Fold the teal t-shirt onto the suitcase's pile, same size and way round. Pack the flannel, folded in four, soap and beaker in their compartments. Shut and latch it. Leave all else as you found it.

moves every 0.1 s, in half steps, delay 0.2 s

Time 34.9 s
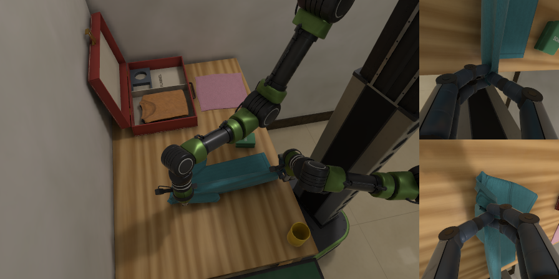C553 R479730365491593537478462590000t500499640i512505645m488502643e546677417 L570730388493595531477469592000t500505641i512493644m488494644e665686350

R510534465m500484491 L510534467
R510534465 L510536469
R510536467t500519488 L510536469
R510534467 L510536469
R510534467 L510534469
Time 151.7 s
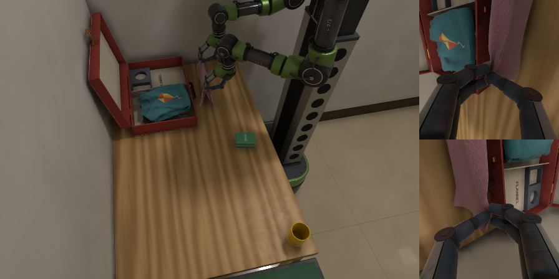C553 R496727543443581484420441488000t500492642i512507644m488508645e596658573 L504727494441581498580559511000t500505641i512493645m488493644e598663451

R542532506 L542532506
R552530507 L552532507
R559530509500500500500 L559530509500500500500
R559532509500500496500 L558532507502500496500
R557536509502500492500 L556534507502500492500
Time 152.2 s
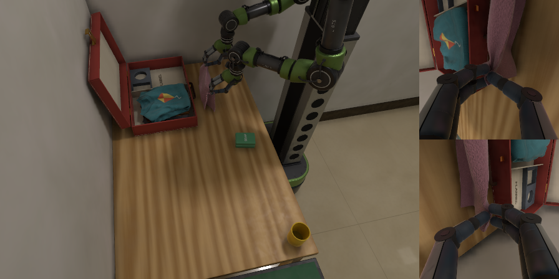C553 R503733544435574484426433489000t500492642i512507644m488508645e605654578 L511733495433574497573567511000t500505641i512493645m488493644e604662446

R554538507501500488500 L554538507501502488500
R550540507501500486500 L550540507503502486500
R550540507501500486500 L550542507503500486500
R550542507501500486500 L548542507503500486500
R550540507503500484500 L550540507503500484500
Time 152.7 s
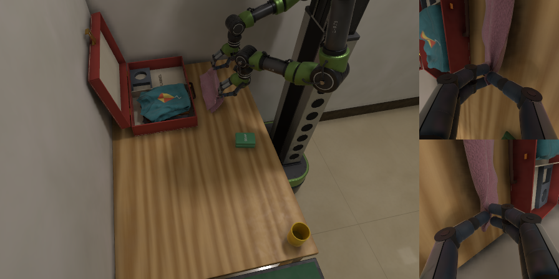C553 R513740546440578484423438489000t500492642i512507644m488508645e608652580 L520740496437578498577562511000t500505641i512493645m488493644e605661443

R550540507503500482500 L550540507503500482500
R550538507503500482500 L552538507503500480500
R552538507503500480500 L552538507503500480500
R552534507503500482500 L552534507503500482500
R555530509503500482500 L554530507503500482500
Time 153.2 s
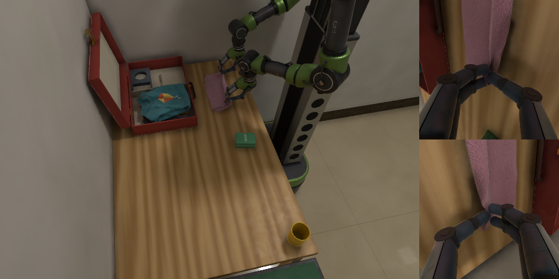C553 R524748547449585486416447488000t500492642i512507644m488508645e608652581 L531748498447585499584552512000t500505641i512493645m488493644e605661441

R555524509503500484500 L554526507503500484500
R550520507501500486500 L552520507501500486500
R544516505501500488500 L544516505501500488500
R534510504501500490500 L534510504501500490500
R522506503 L522506503
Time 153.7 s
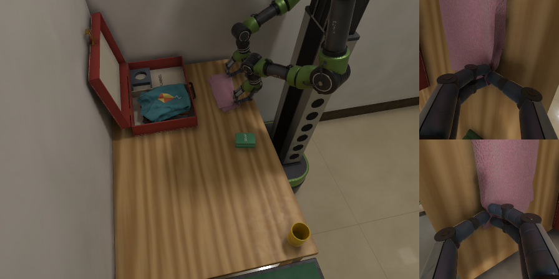C553 R534753549458590487411457487000t500492642i512507644m488508645e609651584 L541753499456590500589544513000t500505641i512493645m488493644e604661440

hold
hold
hold
hold
hold
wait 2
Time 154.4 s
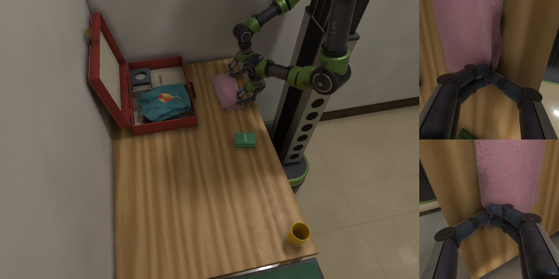C553 R536754549461591487410459487000t500492642i512507644m488508645e609651584 L544754499459591501590541513000t500505641i512493645m488493644e605661439

R498502500
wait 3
R500500500500498500500 L502500500i500520490
R500500500500496500500 L506500500500498500500
R502500500500494500500 L510500501500496500500
R502500500500492500500 L514502503500492500500m500520490
R502500500500490500500 L518502505500490500500
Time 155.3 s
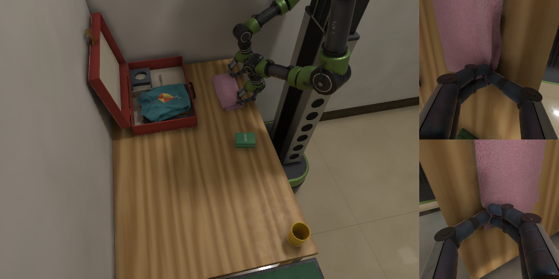C553 R536754549461591487410459486000t500492642i512507644m488508645e609651584 L544754500459591501590541514000t500505641i512493645m488493644e605661439

R500500500500490500500 L520502505500488500500
R500500500500488500500 L520500505500488500500
R500500502500488500500 L520500505500488500500
R500500502500488500500 L520502505500490498500
R500500502500490500500 L520502503500490498500
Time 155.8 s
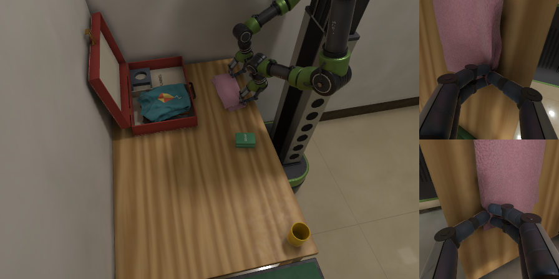C553 R536754549462591484411459480000t500492642i512507644m488508645e609651583 L547754500458591498589541520000t500505642i512493645m488493645e604660437

R500500500500492500500 L516502503500492500500
R500502500500494500500 L514502501500494500500
L508500502500496500500
hold
R500500500
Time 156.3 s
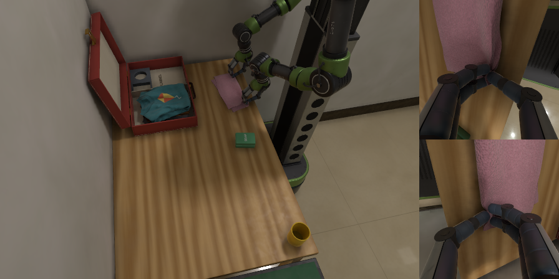C553 R536754549463591482412459475000t500492642i512507644m488508644e609651582 L550754501459591496588541525000t500505642i512493645m488493645e603660435

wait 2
Rt500521488i500484492m500483492 Lt500480489i500517491m500517491
R500498500t500510496i500493497m500492497 Lt500491496i500508496m500508496
Rt500498502i500503501m500502501 Lt500505502i500497500m500497500
Rt500493503i500507502m500506502 Lt500510504i500493502m500493502
Rt500492503i500507502m500507502 Lt500511504i500493502m500493502
Lt500510504i500494502
Rt500494501i500505501m500505501 Lt500509502i500494501m500495501
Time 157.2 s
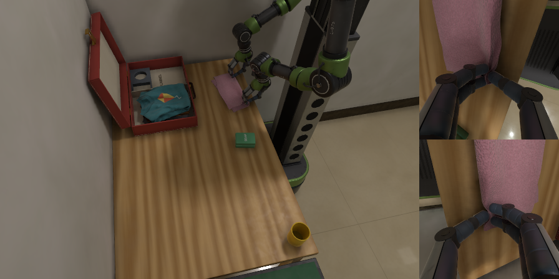C553 R536754549463591482412459475002t500490644i512509645m488510645e610651582 L551754501459591495588541525002t500509643i512490645m488490646e603660435

R500498500t500494501 L500500500t500508501i500497500m500497500
Rt500494501m500502500 Lt500508501
Rt500494501 Lt500508501
R502500500t500491501i500503500m500504500 L502500500t500511501i500497500m500497500
R502498500t500491501 Lt500511502m500497500
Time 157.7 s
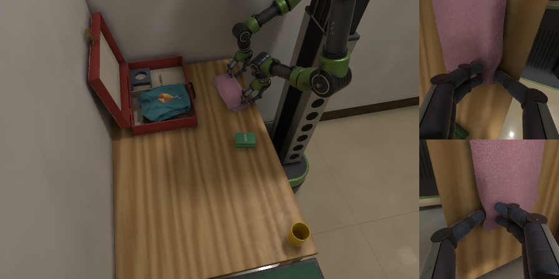C553 R536754549463591482412459475016t500483645i512517647m488516647e610651582 L551754501459591495588541525017t500517645i512483647m488483647e603660435

Rt500488501i500506500m500506500 L502498500t500514501i500495500m500494500
R502498500t500488501 L502498500t500514502
R502498500t500486501i500506500m500506500 L502498500t500516501i500494500m500494500
R502496500t500487501 L502498500t500515501
R502496500t500486501i500505500m500505500 L500496500t500516501i500494500m500495500
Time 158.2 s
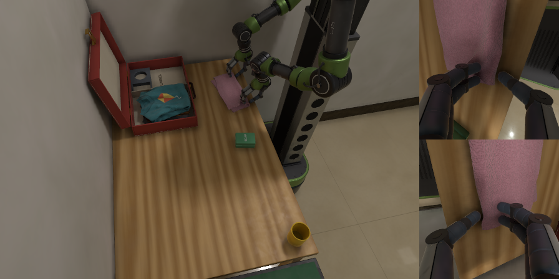C553 R536753549463591482412459475029t500476645i512522647m488522647e610651582 L551753501459591495588541525029t500524645i512478647m488478647e603660435

R502494502t500488501 L500494500t500514501
R504486502t500489501i500503500 L502486498t500512501m500497500
R504472500t500492501 L504472498
R506452498t500494501i500502500m500502500 L506452498t500507501i500498500m500498500
R504430496t500504500 L506430496t500497501
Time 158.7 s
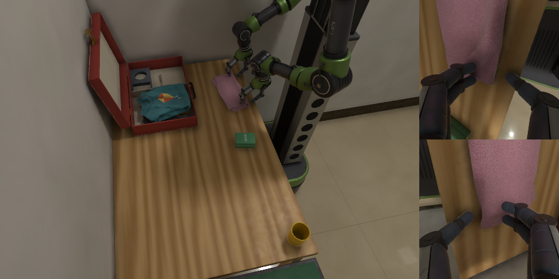C553 R536752549463591482412459475045t500465645i512528647m488528647e610650583 L551752501459591495588541525046t500535645i512472647m488472647e604660435

R506428496500506498500t500504499i500499499m500499499 L506426492502496500500t500496499i500504499m500504499
R504440494498516496500t500503500i500501500m500501500 L505438488504486498500t500498500i500498500m500498500
R503458490498526492500t500502499i500500499m500500499 L503454484508476498500t500498500i500501500m500501500
R501470488495536488500t500504500i500503500m500503500 L501468480512470497500t500496500i500495500m500495500
R501478486495542486500 L501476476514466497500t500497500i500495500m500495500
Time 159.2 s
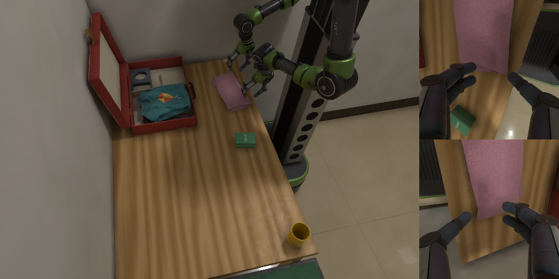C553 R537741549463591483411460477047t500464645i512528647m488528647e614648586 L552741500459591495587540527048t500538646i512472647m488473646e607658430

R499482486495546486500t500502500 L500480470514462495500
R501484484495546486500 L500482466514462495500t500501500i500496500m500496500
R499486482495546486500m500501500 L502482462514460495500
R499486480495548486500t500499500i500501500m500501500 L500484460514462495500t500502500i500497500m500497500
R499486480495548486500 L500486456514462495500
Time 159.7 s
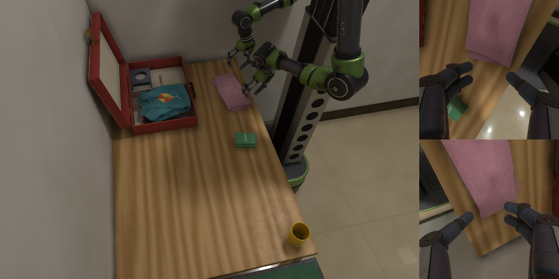C553 R537736546467594490406468505046t500468645i512531647m488531647e612648586 L552735495464593494579534551052t500535646i512466647m488467647e616655427

R497488478495548486500i500501500m500501500 L497486450514462495500t500503500i500497500m500497500
R497490478495546484500i500501500 L497488446514460497500
R497490476495546484500t500499500i500501500m500501500 L497488442514460497500t500503500i500497500m500497500
R497492474495546484500i500501500m500501500 L496490438514460497500
R494492472495548486500i500501500m500501500 L494492434514462495500t500503500i500497500m500497500
